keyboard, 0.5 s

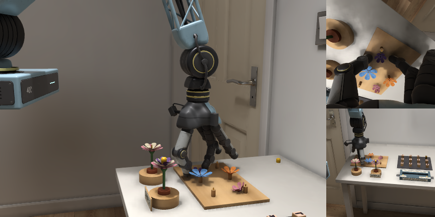R 90 297 826, 0 100 1, 76 -1 65, 44, tips 0 -34 176, 30 122 160, 0 33 178, -30 122 159. Camera 329, 0 17 99, 100 0 0

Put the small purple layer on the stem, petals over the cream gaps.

> x9 thumb 0 4 0 index 0 -1 1 middle 0 -5 0
